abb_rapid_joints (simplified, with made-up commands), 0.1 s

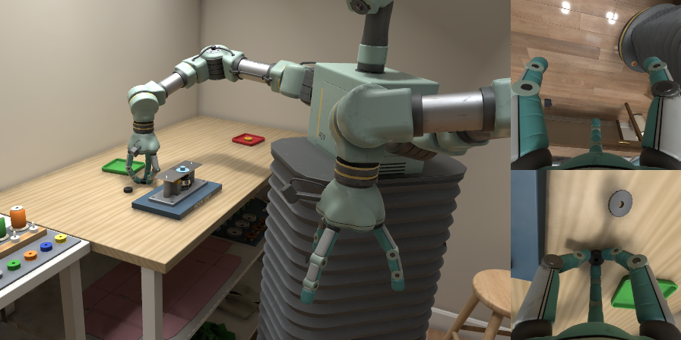R joints 99 55 -119 90 -108 81 -120, 509 -388 15, 0 -1 -100, 63 -77 1, 19, tips 0 -17 147, 16 9 147, -15 8 147. L joints 15 112 -14 132 -100 93 -84, 280 428 176, 0 0 -100, 0 -100 0, 142, tips 0 82 147, 71 -41 147, -71 -41 147. Torso joints 304. Base. Camera 599 954 555, -29 -89 -35, -96 29 6
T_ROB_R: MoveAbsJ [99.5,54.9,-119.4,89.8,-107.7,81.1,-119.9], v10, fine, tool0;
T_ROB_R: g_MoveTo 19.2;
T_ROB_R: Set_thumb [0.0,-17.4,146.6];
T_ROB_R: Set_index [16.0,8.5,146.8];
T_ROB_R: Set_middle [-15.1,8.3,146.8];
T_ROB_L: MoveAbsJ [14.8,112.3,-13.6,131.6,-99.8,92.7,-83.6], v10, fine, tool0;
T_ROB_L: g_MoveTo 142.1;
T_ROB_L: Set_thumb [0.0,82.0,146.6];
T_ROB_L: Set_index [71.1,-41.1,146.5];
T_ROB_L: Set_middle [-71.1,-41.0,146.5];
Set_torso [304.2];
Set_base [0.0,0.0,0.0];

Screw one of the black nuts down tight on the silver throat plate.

T_ROB_R: g_MoveTo 3.3;
T_ROB_R: Set_thumb [0.0,-5.7,140.5];
T_ROB_R: Set_index [0.3,0.4,137.3];
T_ROB_R: Set_middle [0.3,0.3,137.4];
T_ROB_L: MoveAbsJ [14.9,112.3,-13.7,131.6,-99.8,92.7,-83.6], v10, fine, tool0;
Set_base [0.1,-0.1,0.0];
